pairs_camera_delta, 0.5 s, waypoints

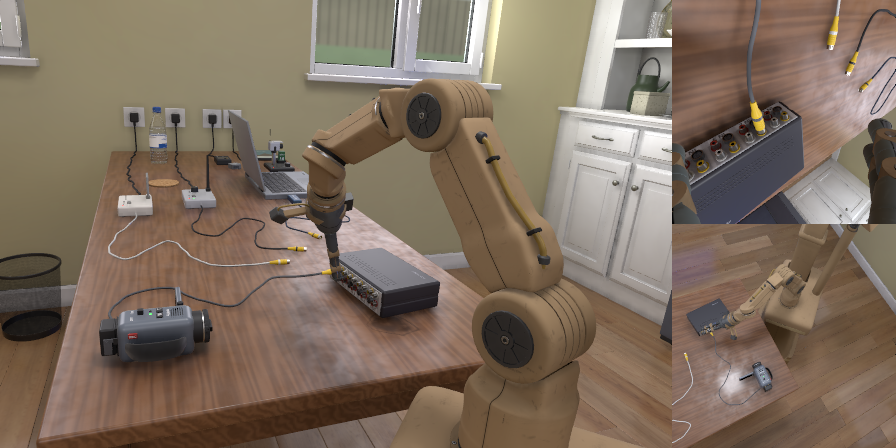R -21 29 894, -5 55 83, -30 -80 52, 106, tips 0 -74 117, 10 63 123, -10 63 123. Camera 402, 6 -95 -30

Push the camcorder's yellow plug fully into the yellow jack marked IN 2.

position x=-4 y=-54 z=-22 rotation rx=-0.3 ry=-2.1 rz=+1.1 thumb thumb_x=+0 thumb_y=+10 thumb_z=+5 index index_x=+0 index_y=+0 index_z=+0 middle middle_x=+0 middle_y=-1 middle_z=+0
